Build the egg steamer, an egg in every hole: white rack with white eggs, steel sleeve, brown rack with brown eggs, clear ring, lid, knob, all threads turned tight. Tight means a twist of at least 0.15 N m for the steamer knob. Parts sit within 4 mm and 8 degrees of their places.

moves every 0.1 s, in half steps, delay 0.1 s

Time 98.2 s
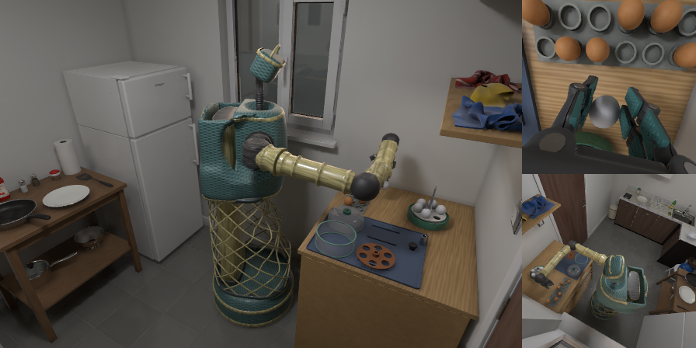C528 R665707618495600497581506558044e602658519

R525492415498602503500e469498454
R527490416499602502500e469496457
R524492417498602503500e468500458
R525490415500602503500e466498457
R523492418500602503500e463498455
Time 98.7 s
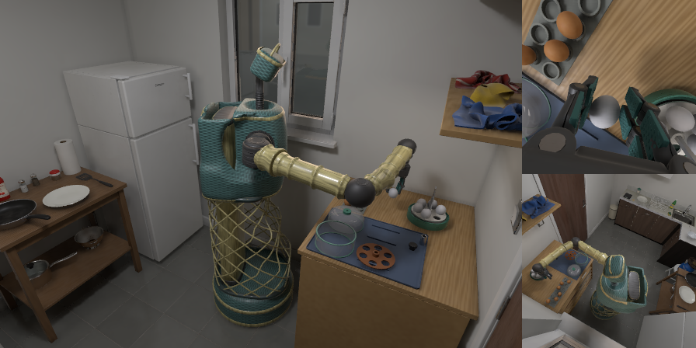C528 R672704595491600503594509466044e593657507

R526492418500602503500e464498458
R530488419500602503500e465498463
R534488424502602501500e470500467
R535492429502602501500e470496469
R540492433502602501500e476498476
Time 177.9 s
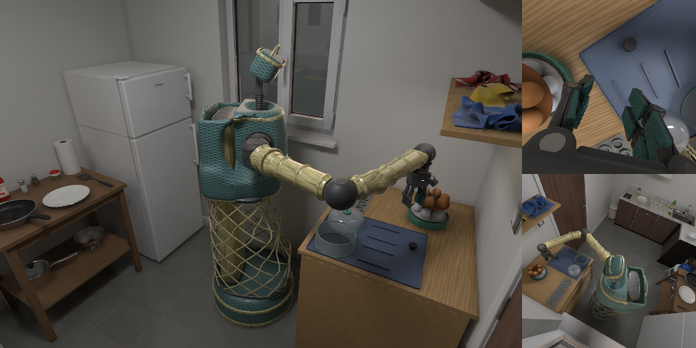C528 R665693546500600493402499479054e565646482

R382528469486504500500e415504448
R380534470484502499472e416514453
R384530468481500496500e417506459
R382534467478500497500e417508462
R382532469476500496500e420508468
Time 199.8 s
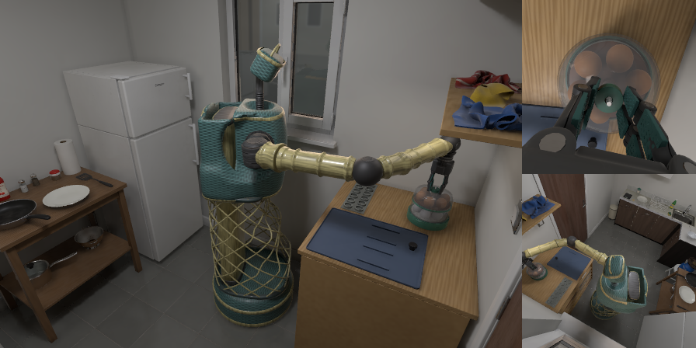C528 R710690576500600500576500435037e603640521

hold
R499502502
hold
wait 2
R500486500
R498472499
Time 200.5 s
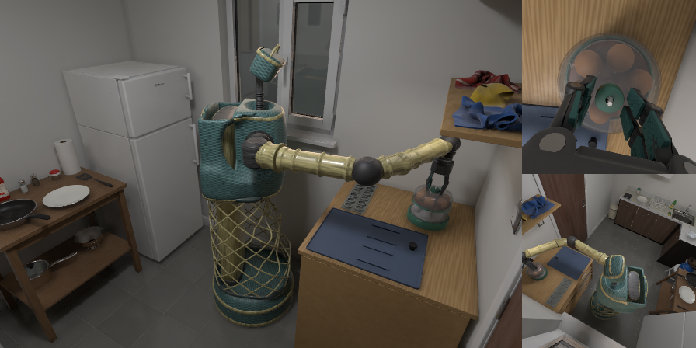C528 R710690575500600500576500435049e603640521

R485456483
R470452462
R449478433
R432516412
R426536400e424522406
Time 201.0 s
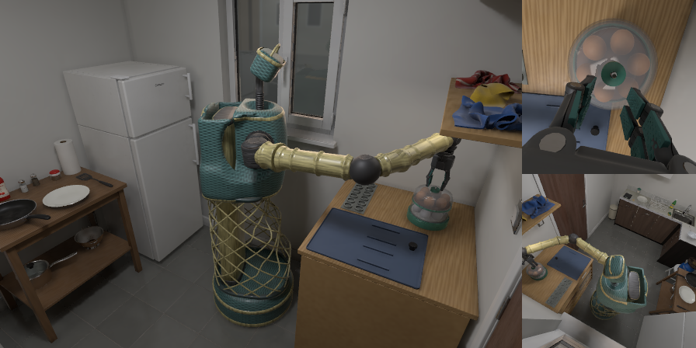C528 R702682565500600500576500435049e593637508

R426536400e422526412
R425536404e422526419
R425540404499500502503e421524425
R427550405
R432562412
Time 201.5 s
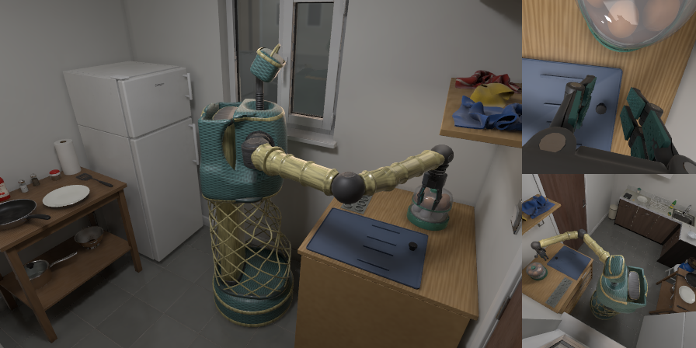C528 R682693539501600500576499435052e571643486

R442578423
R451590437
R465594459e459538474
R479588478e479536485
R491566489
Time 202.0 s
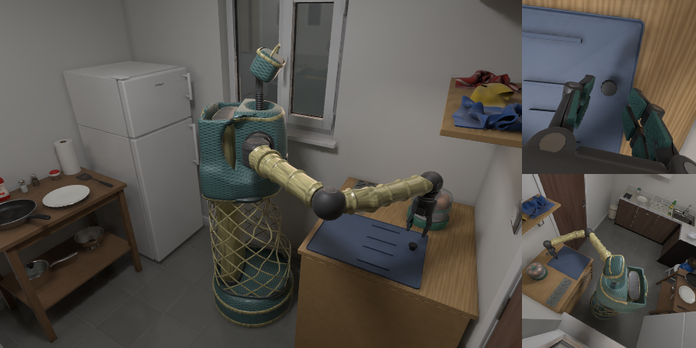C528 R669715522500600500576500435052e557652477

R497538498
R499516502
hold
hold
hold
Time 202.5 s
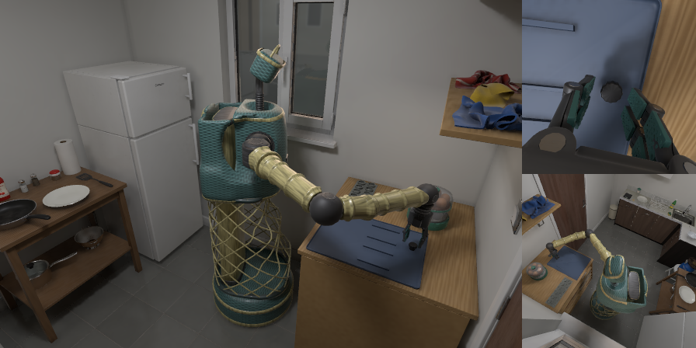C528 R668723521500600500576500435052e557654477

hold
R500498503
hold
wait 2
R503514500
R505528496
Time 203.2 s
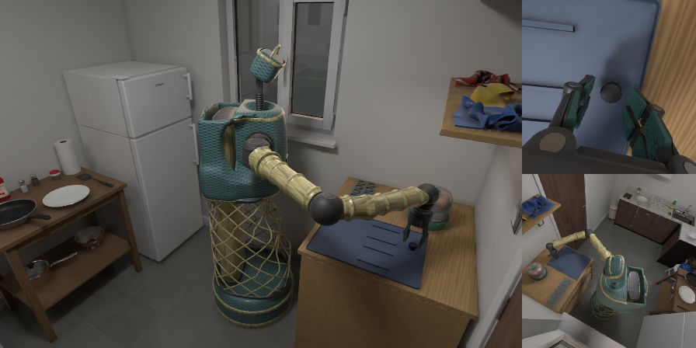C528 R668724521500600500576500435052e557654477

R504532498
R502526501
R499514502
R499504502
hold
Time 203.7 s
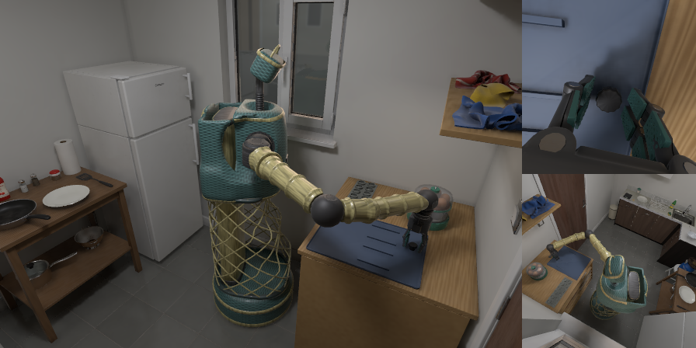C528 R669730520500600500576500435052e558656478

hold
R499500502500500500474
hold
hold
R500498500
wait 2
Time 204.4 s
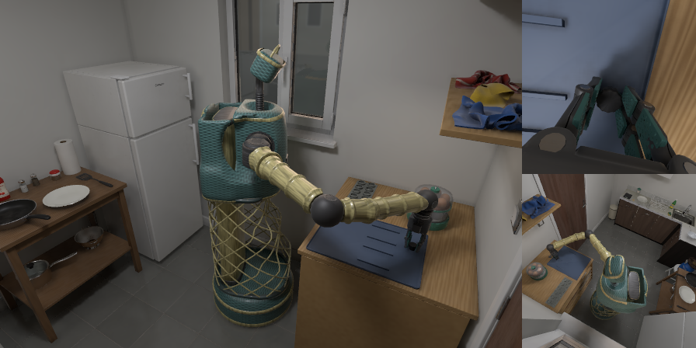C528 R669730520500600500576500435033e558656478

R499498502500500500492
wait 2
R502486501
R500468503
R504440508500494500500e502486501
R510416514500484500500e509478504
R526402533500464500500e527466517
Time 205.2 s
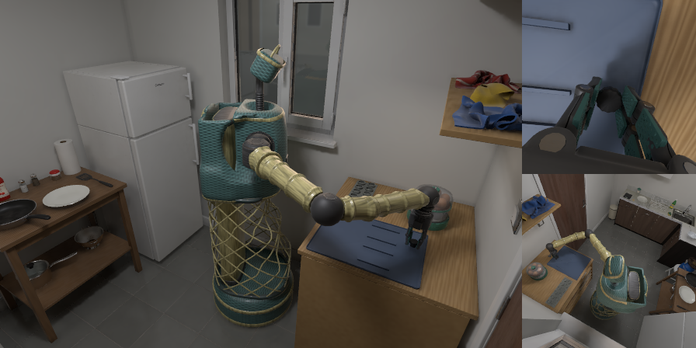C528 R670718521500600500579500439033e558653478

R542400551499442502500e547462530
R557412569499422502500e570470546
R566422580500408500500
R568432584500402500500
R568432584500400500500
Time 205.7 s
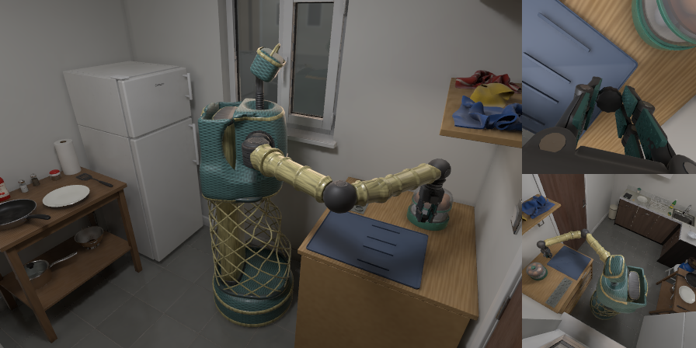C528 R683697537499600500600501499033e576644490

R569430587500400500500e578474574
R569430587501400498500
R568434584500402497500
R568434584500402497500
R568438584498402499500
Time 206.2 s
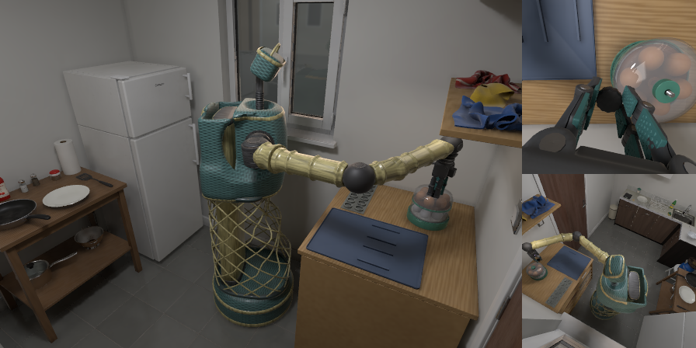C528 R702679559499600500560500580033e596635512

R565452582498404499500e562482597
R557486572500416500500
R544524555500432500500
R527538531500460497500
R510536510500484497500
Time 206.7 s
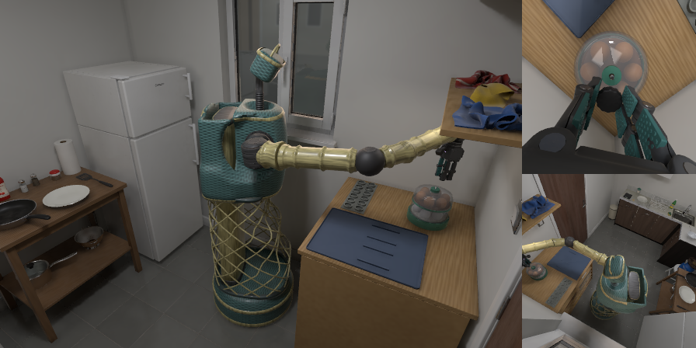C528 R718675578499600500487500599033e608635532

R500522500
hold
hold
hold
hold
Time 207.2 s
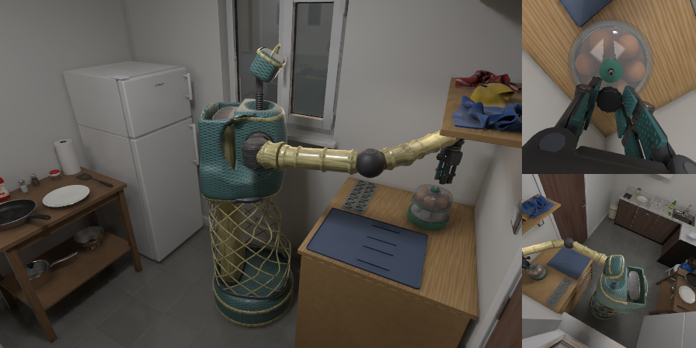C528 R718678579500600500486500599033e609636531

hold
R498500499
R498500499
R498500499
hold
hold
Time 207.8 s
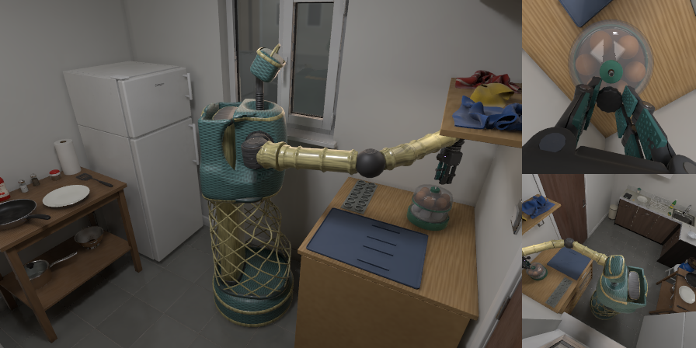C528 R718678578500600500486500599033e608636531

R490500498
R477502494
R468502490
R468506490
R480512493
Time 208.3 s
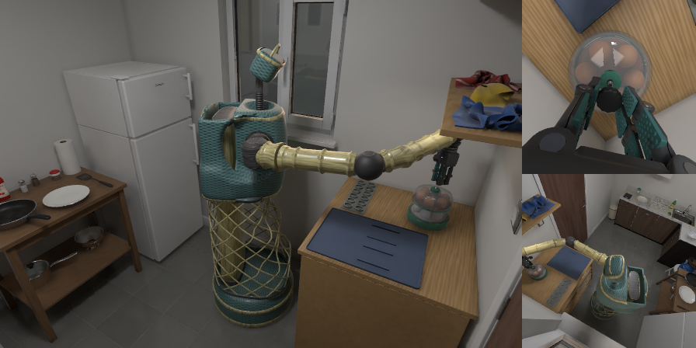C528 R712679576500600500486500599033e605637524

R493518500
R499516502
R499512502
R500506500
hold
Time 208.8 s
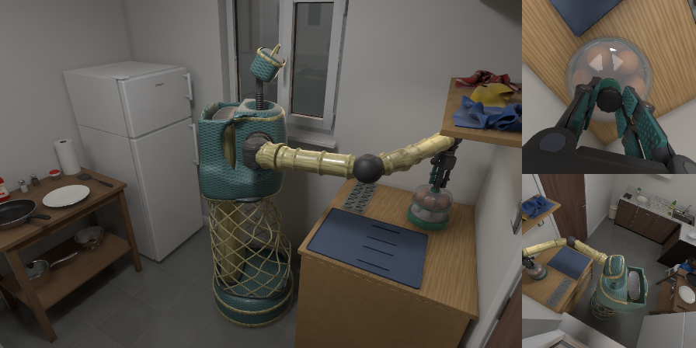C528 R711683576500600500486500599033e604638523

hold
R500502500500532500504
R500502500500566500500
R500502500500588500500e498502499
R500502500500598500500
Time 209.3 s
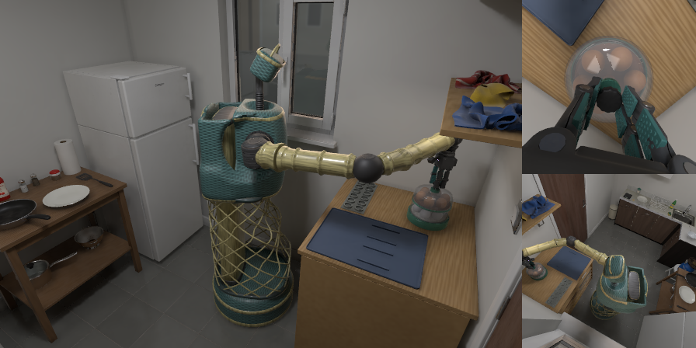C528 R711683576499600500526500597033e604638523

R499502502500602500500
R499502502500602500500
R499502502500602500500e498504496
R499502502498602499500
R499502502498600499500
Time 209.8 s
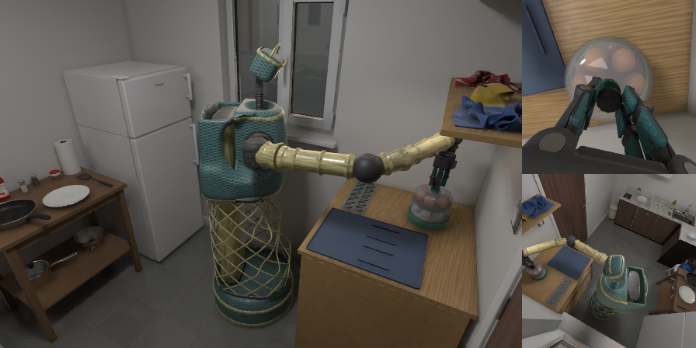C528 R711683576500600500597500526033e604637523

R498502503500600500500
R498504503500602500500
R498504503500602500500
R499504504500600500500e500504500
R499504504500600500500
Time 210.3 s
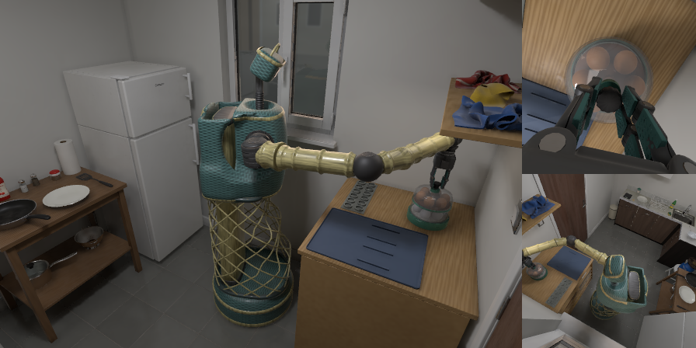C528 R710683576499600500578501437033e604636522

R499504504500602500500
R500504503500602500500
R502504504498600499500
R502504504498600499500e500498503
R502504504500600500500
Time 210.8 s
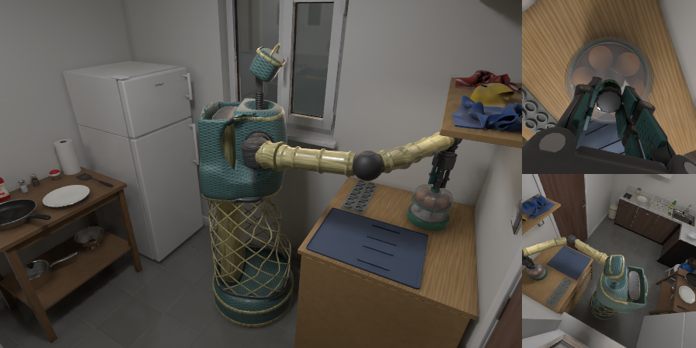C528 R710683576500600500504500400033e603635523

R502502504500602500500
R502504504500602500500
R503504502498602499500e502502501
R503504502498602499500
R503504502500600500500
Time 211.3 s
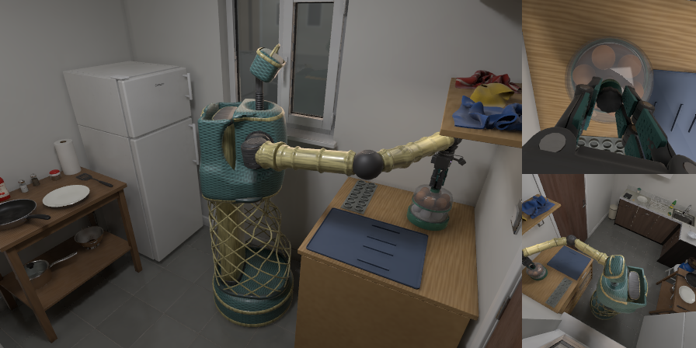C528 R710683576500600500421500439033e603634523

R503502502500600500500
R502504501500602500500
R502504501498602499500
R502504501498602499500e496452509
R502504501500596500500e494440513
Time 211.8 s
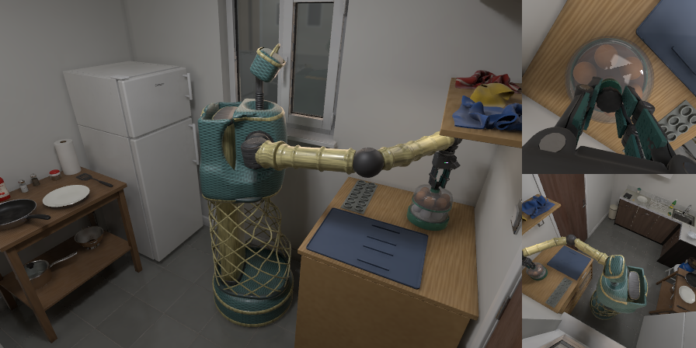C528 R711683576499600500404499529033e603628524

R502504501500586500500
R502504501498558499500
R502504501500526500500
hold
hold
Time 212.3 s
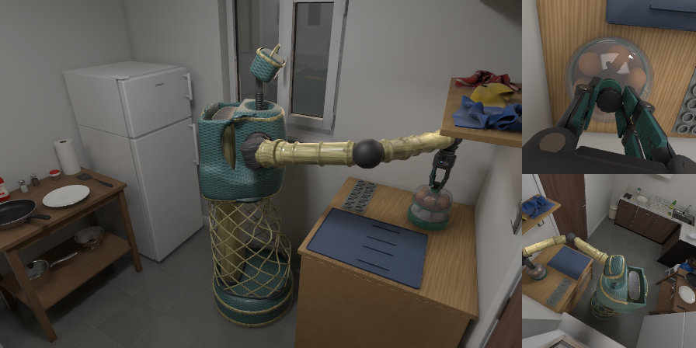C528 R711683576500600500426499567033e602623525

R502504501500498500511
hold
hold
hold
R499496502500494500500
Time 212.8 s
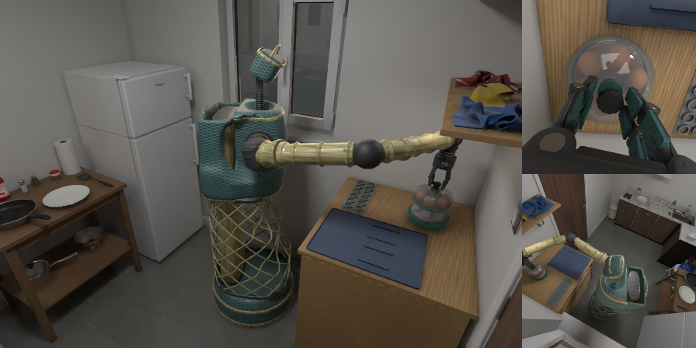C528 R711684576499600500425499567044e602623525

R499496502500466500500
R499498502500436500500
R498500499500414500500
R498500499500402500500
R499498502500398500500
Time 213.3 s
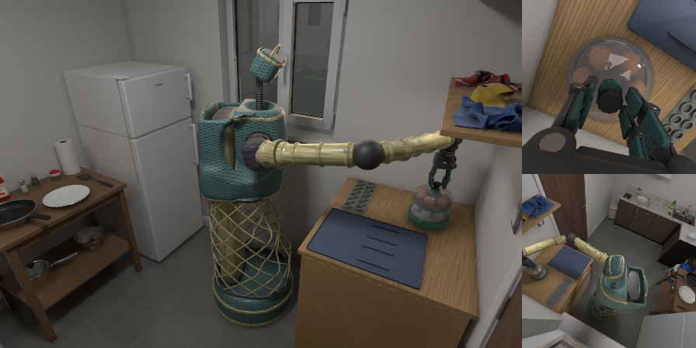C528 R711683576499600500401499512044e602625525

R499498502500398500500
R499498502500398500500e501514496
R500500500500398500500
R500500500500398500500
R499500502500398500500
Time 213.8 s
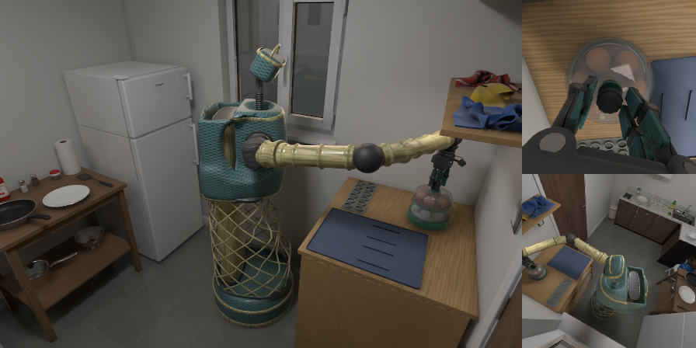C528 R711683576500600500440500420044e603627524

R499500502500398500500
R500498500500398500500e502516497
R500498500500398500500
R500500500502398501500
R499500502502398501500
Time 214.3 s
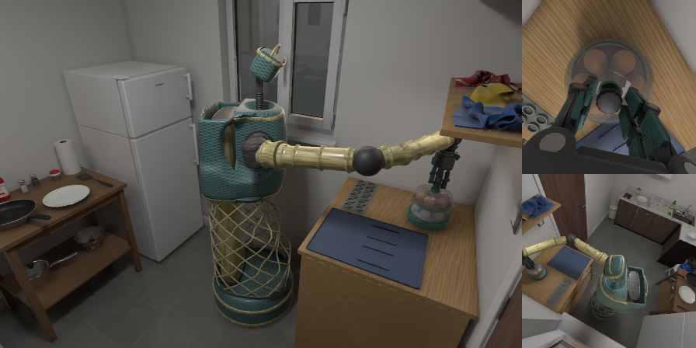C528 R711683576500600500522500402044e603630523

R499500502500398500500
R500500500500398500500
R500500500500398500500
R499498502500398500500e501514498
R499498502500398500500
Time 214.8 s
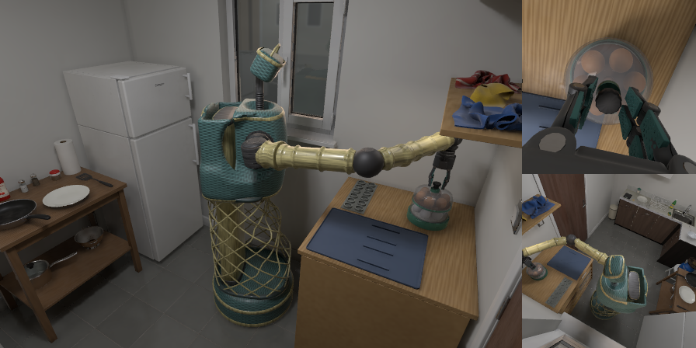C528 R711683576500600500592500461044e603632523

R500500500500398500500
R502500501500398500500
R499500502500398500500
R499500502500398500500
R500500500500400500500
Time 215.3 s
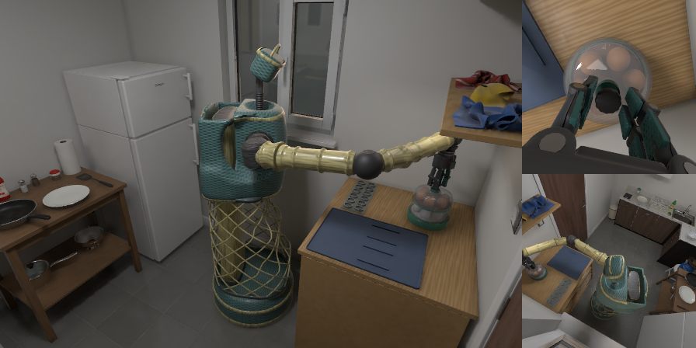C528 R711683576500600500579500561044e603634523

R499500502500408500500
R499500502500424500500e503512500
R499498502500456500500
R500498500500484500500
hold
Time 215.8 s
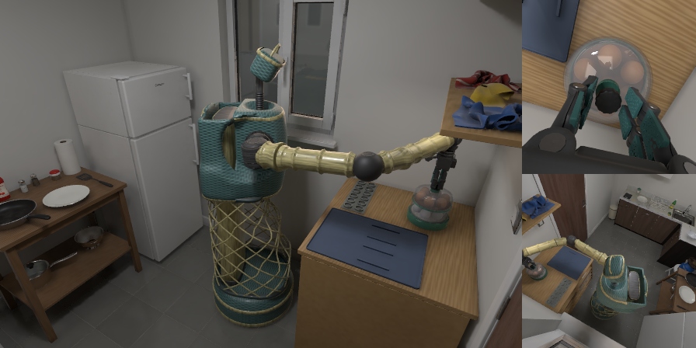C528 R711683576500600500544500590044e603636522

hold
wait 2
R500500503
hold
R500500503
hold
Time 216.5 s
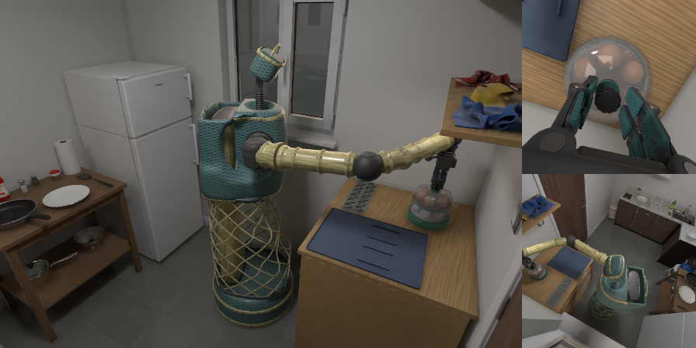C528 R711683577500600500544500590044e604636523

hold
R500500500500500500484
hold
hold
hold
R500498503500506500500
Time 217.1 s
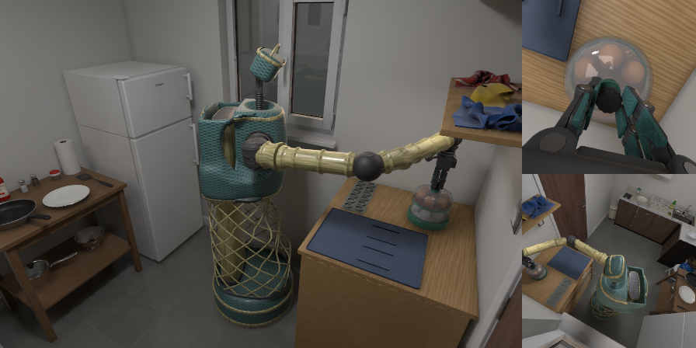C528 R711683576500600500544500590033e604636523

R500500503500532500494
R499500504500562500500
R499500504500584500500
R499500504500596500500
R499500504500602500500
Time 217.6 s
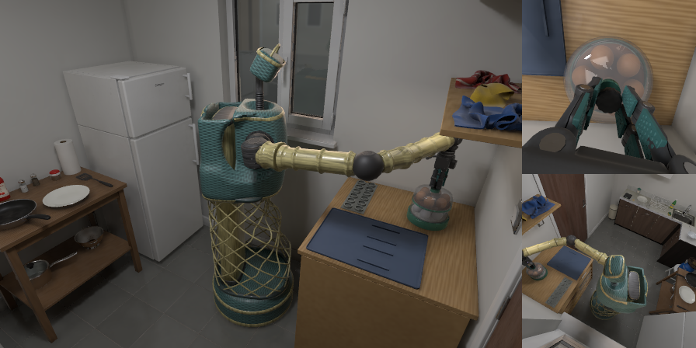C528 R711683576500600500581500558033e603634523

R501500506500604500500
R501500506500604500500
R501500506500602500500e500496503
R501500506500602500500
R501500506500604500500
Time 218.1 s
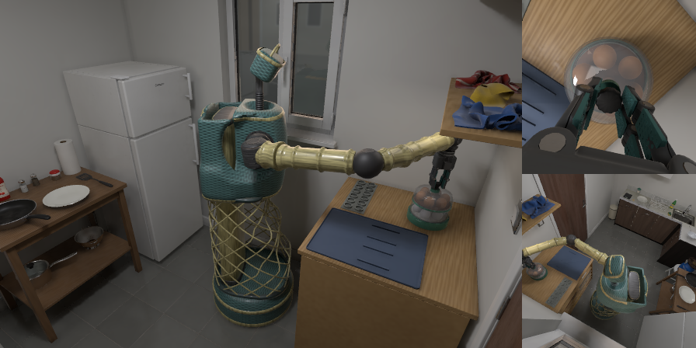C528 R711683576500600500595500467033e603632523

R502500504500604500500e500494503
R502500504500602500500
R502500504500604500500
R502500504498604499500e500494503
R502500504498604499500
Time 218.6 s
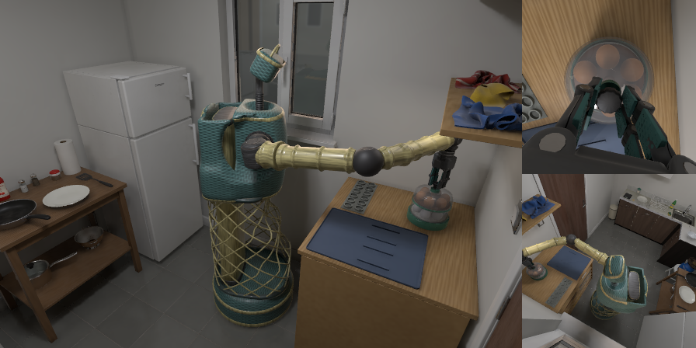C528 R710683576499600500527500404033e603630524

R502500504498604499500
R502500504498604499500
R502500504498604499500
R502500504498604499500e499494502
R502500504498602499500
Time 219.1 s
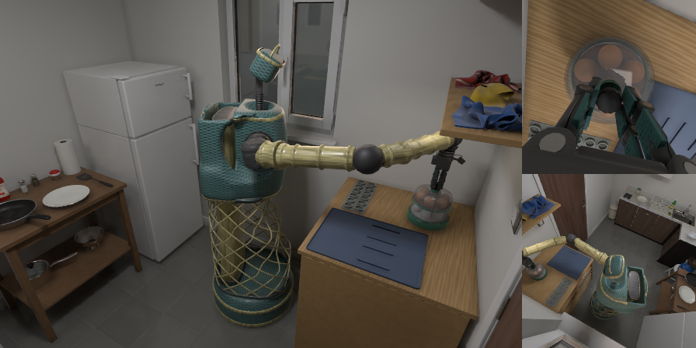C528 R711683576499600500430500429033e603628524

R502500504500604500500
R502500504500604500500
R502500504498604499500
R500500503498604499500
R500500503500602500500e499492502
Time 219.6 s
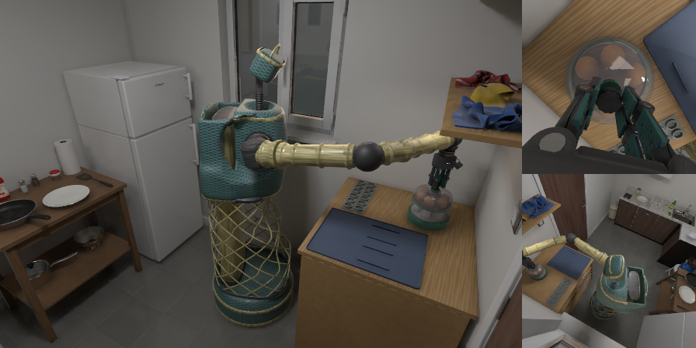C528 R711683576499600500400499507033e602624525

R500500503500592500500
R500500503500578500500
R500500503500548500500
R500500503500518500500
hold
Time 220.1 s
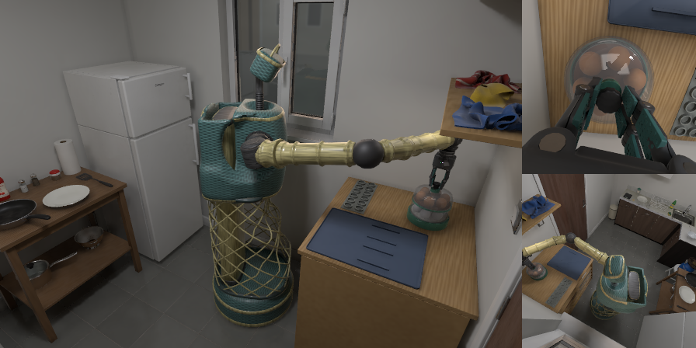C528 R711683576499600500426499567033e602623525

hold
R500500503500500500511
hold
hold
hold
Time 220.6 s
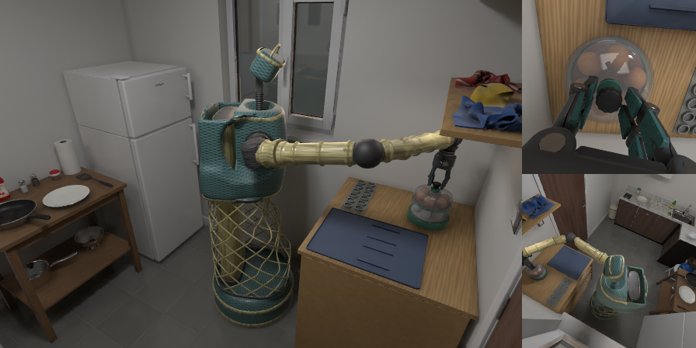C528 R711684577499600500426499567044e603623525

R500498500500486500500
R500498500500456500500
R499500502500428500500
R499500502500410500500e499514494
R500500500500402500500
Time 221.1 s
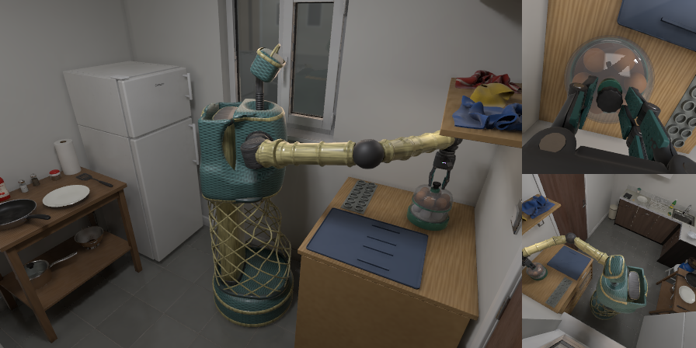C528 R711683577499600500403499526044e603624525

R500500500500398500500
R499498502500398500500
R499498502500398500500
R500498500500398500500e501516496
R500500500500398500500
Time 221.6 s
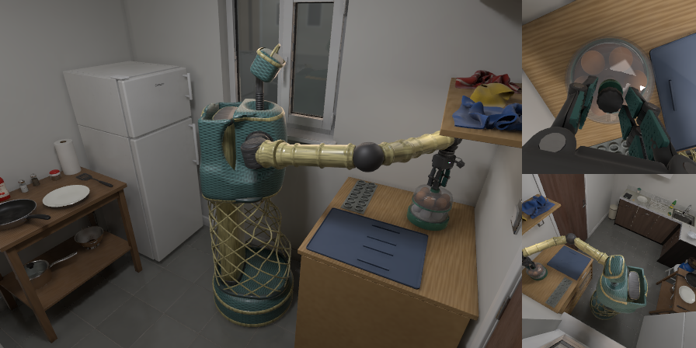C528 R711683576500600500417499444044e603627524

R500502500502398501500
R500498500502398501500
R499498502500398500500
R499500502500398500500
R499500502500398500500
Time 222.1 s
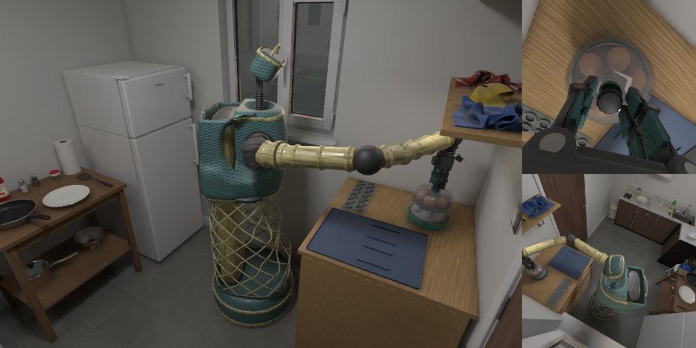C528 R711683576500600500498500400044e603630524

R500500500500398500500e501512498
R500500500500398500500
R500500500500398500500
R499498502500398500500
R499498502500398500500
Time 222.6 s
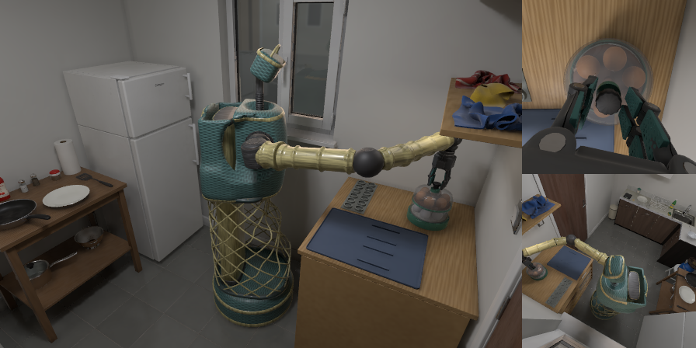C528 R711683576500600500581500441044e603632523

R499498502500398500500e503510500
R500500500500400500500
R500502500500398500500
R502500501499398502500
R500498503499398502500
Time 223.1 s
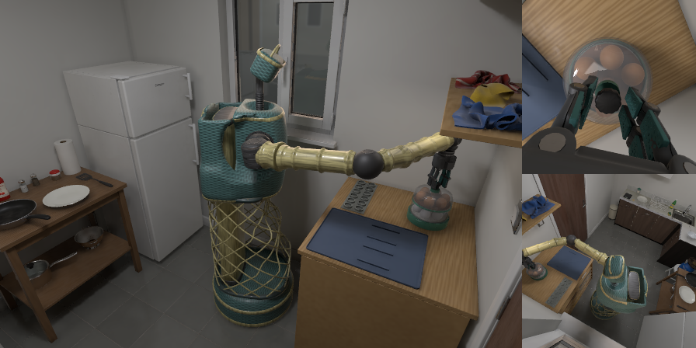C528 R711683576500600500595500532044e603634523

R499498502500402500500e501510498
R497500500502412501500
R498502499500434500500
R502498501500466500500
hold
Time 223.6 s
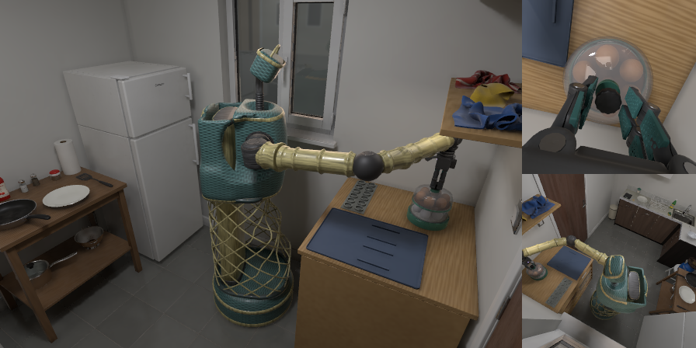C528 R711684576500600500547500588044e604635523

hold
hold
R500500500500500500484
hold
hold
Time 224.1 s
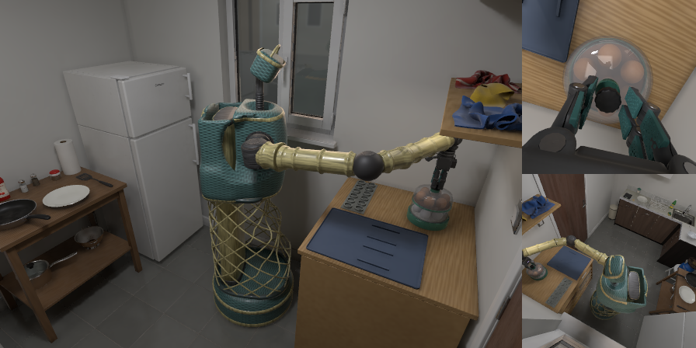C528 R711683576499600500545500589034e604635523

hold
hold
R499500504500500500494
R499500504500512500500
R499500504500540500500
R499500504500568500500
